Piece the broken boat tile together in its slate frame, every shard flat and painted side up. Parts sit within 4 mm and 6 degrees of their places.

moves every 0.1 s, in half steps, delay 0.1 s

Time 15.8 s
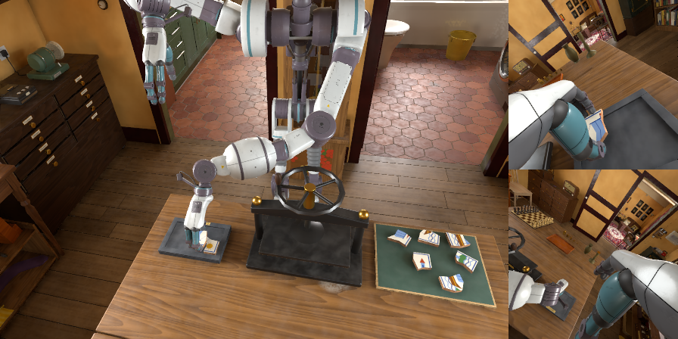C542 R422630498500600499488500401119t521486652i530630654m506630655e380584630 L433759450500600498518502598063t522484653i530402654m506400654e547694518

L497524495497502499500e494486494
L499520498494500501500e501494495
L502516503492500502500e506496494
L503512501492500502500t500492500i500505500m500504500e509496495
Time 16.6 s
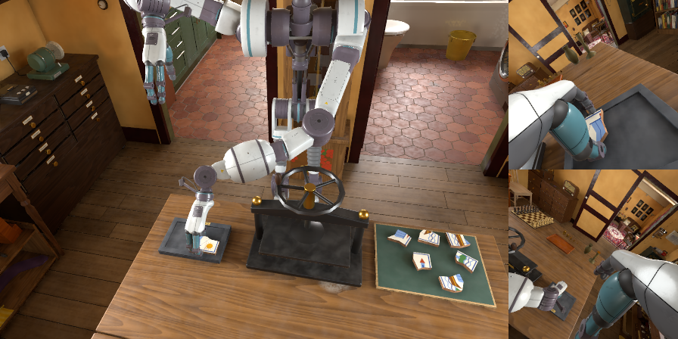C542 R422631498500600500488500401119t521486652i530630654m506630655e380584630 L432766450499600492519508598064t522485653i530401654m506400655e546691516

Li500499500m500499500
Lt500503500i500497500m500497500
Lt500504500i500496500m500496500
Lt500503500m500497500
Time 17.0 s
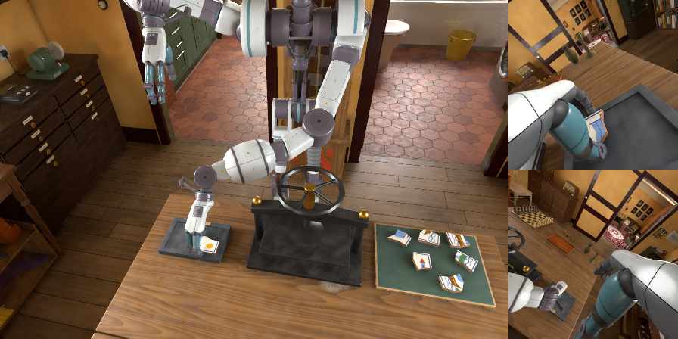C542 R422630498500600499488500401119t521486652i530630654m506630655e380584630 L432766450499600492519508598068t522487653i530399654m506398655e546691516

Li500498500
L500496500
L500488500t499499500i500501500
L506482506500502500500t499496500i500504500m500504500
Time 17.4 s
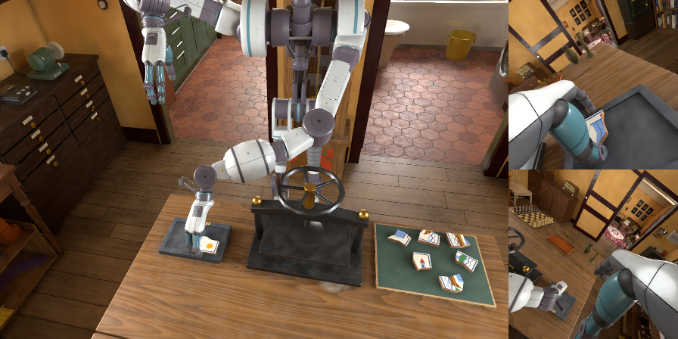C542 R422631498500600500488500401119t521486652i530630654m506630655e380584630 L432765450499600492519508598073t522490653i530396654m505395655e547691516

L517482518500506500500t500495500i500505500m500505500
L539476535500512500500i500505500m500505500
L559464558502520499500t500496500i500505500m500505500e606504464
L578458575502526499500t500496500m500504500e628498461
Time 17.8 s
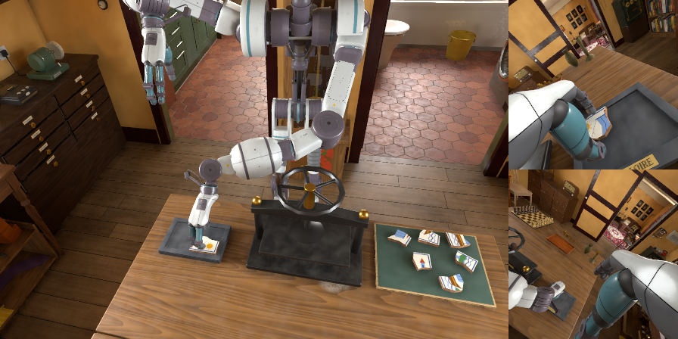C542 R422631498501600499488500401119t521486652i530630654m506630655e380584630 L437760455499600491525509596064t522485653i530401654m506400655e555692513

L588460588502530499500t500496500m500503500e636498468
L596470595503530498500t500500499m500501500e636498479
L599476595505530497500t500496500i500504500m500502500e631496487
L600480590505530497500t500499500i500501500m500501500e629490492
